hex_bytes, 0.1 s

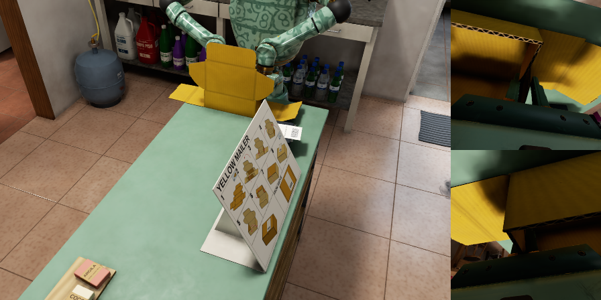R -62 927 1435, -14 90 -41, 94 0 -33, 3. L 148 904 1364, -11 97 -24, 92 1 -40, 22. Base. Camera 950, 1 65 76, 100 -1 0

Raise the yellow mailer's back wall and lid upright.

800800800800800800FFF7B48237247F98067EAC51800800800
